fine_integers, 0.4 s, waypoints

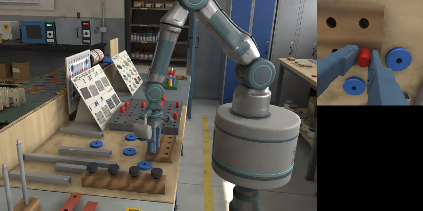R 365 257 46, 0 0 -100, -4 100 0, 22. Base. Camera -126 1266 598, 40 -86 -31, -90 -43 2
36493,25705,4618,649,-31393,39,2232,0,0,0

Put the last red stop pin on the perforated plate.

36510,25660,6813,646,-31398,41,1232,1,4,1
